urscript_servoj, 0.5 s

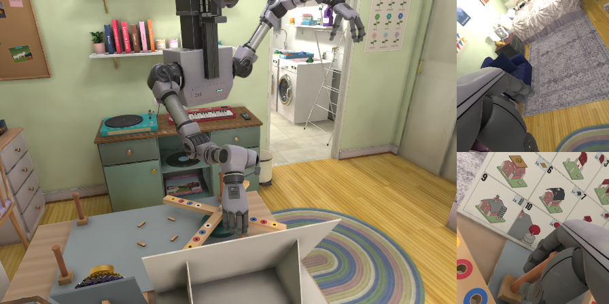R joints 42 -1 64 -23 -72 34, 695 -318 75, 4 -3 -100, 83 -55 5, 12, tips 15 33 124, 22 60 125, 5 61 125, -12 59 122, -31 61 110. L joints -4 144 78 -31 59 172, 499 402 567, 0 0 -100, -100 0 0, 96, tips 15 12 123, 26 -105 124, 5 -106 125, -16 -106 122, -40 -102 103. Torso joints 513. Base. Camera 1276 -794 678, -73 54 -42, 61 79 -3
servoj([0.7263, -0.0261, 1.1145, -0.4085, -1.2552, 0.6017]) # right
rq_move(222) # right
set_thumb([0.015, 0.033, 0.124]) # right
set_index([0.022, 0.060, 0.125]) # right
set_middle([0.005, 0.061, 0.125]) # right
set_ring([-0.012, 0.059, 0.122]) # right
set_little([-0.031, 0.061, 0.110]) # right
servoj([-0.0619, 2.5136, 1.3666, -0.5465, 1.0330, 3.0021]) # left
rq_move(0) # left
set_thumb([0.015, 0.012, 0.123]) # left
set_index([0.026, -0.105, 0.124]) # left
set_middle([0.005, -0.106, 0.125]) # left
set_ring([-0.016, -0.106, 0.122]) # left
set_little([-0.040, -0.102, 0.103]) # left
set_torso([0.513])
set_base([0.000, 0.000, 0.0000])

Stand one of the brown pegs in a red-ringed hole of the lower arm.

servoj([0.7511, -0.0339, 1.1504, -0.4089, -1.3122, 0.5803]) # right
rq_move(234) # right
set_thumb([0.016, 0.036, 0.123]) # right
set_index([0.022, 0.057, 0.124]) # right
set_middle([0.005, 0.060, 0.124]) # right
set_ring([-0.012, 0.055, 0.122]) # right
set_little([-0.030, 0.056, 0.110]) # right
